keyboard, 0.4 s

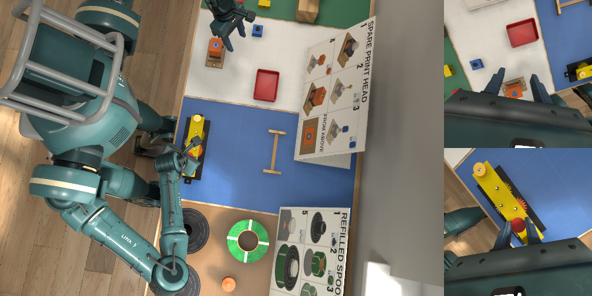R -100 1296 260, 19 94 29, 83 0 -56, 29. L 52 1192 615, 28 94 -21, -62 1 -78, 54. Base. Camera 1368, 1 98 22, 100 -1 0

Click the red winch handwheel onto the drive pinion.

R> f3 w1 x8
